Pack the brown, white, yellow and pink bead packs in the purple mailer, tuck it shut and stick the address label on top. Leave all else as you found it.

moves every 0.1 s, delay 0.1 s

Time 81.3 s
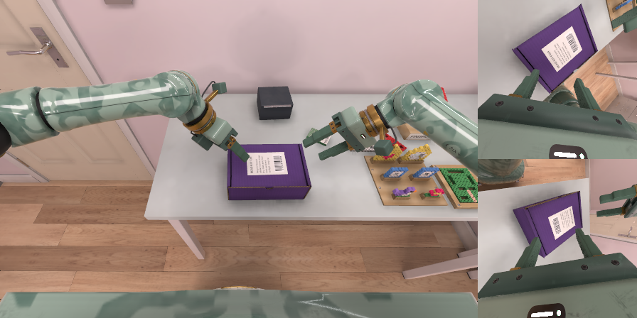C555 R549608333430571500429430499069e619572269 L496610333550586501562465430069e404554300 E500555

R520484494 L480485493
R511492497 L489493497
hold
hold
hold
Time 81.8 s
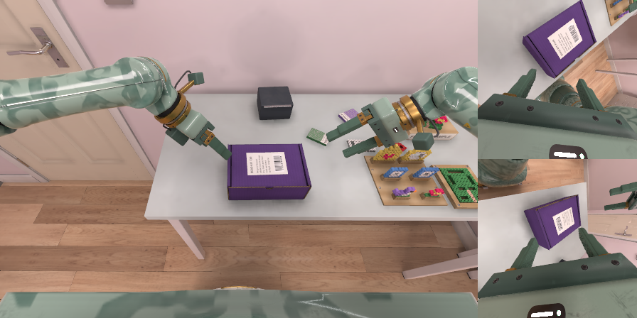C555 R558601331429571499429429500080e625566264 L487603330550586501562465430080e395550296 E500555

hold
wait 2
R499500500
hold
hold
R500499499
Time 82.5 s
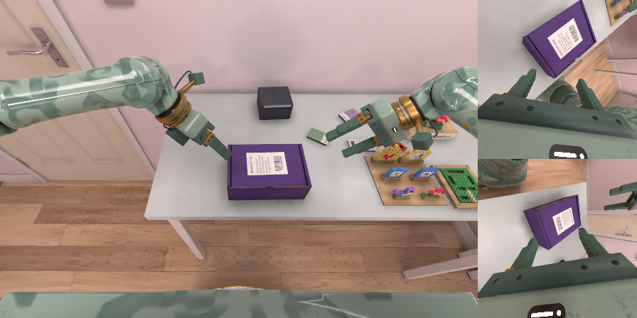C555 R558601331429570499430429500080e624566265 L487603330550586500562464430080e395550296 E500555

hold
hold
hold
hold
hold
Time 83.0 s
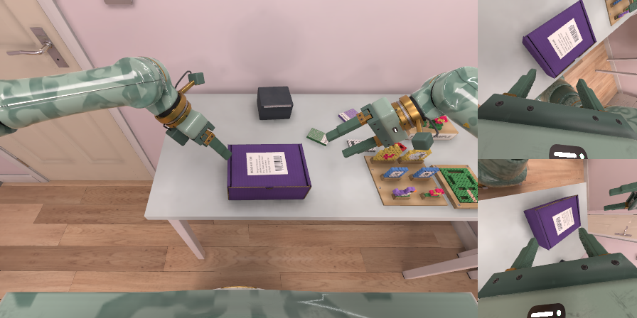C555 R558601331429570499430429500080e625566265 L487603330550586500562464430080e395550296 E500555

hold
hold
hold
hold
hold
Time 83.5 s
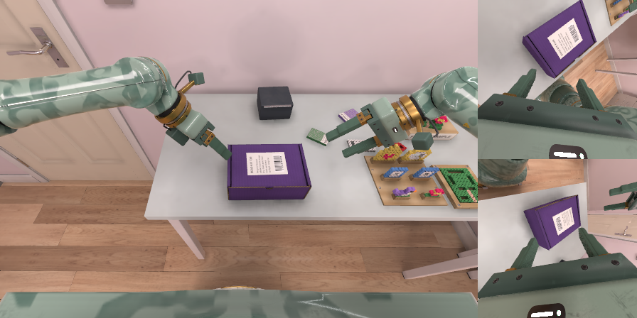C555 R558601331429570499430429500080e625566265 L487603330550586500562464430080e395550296 E500555

done
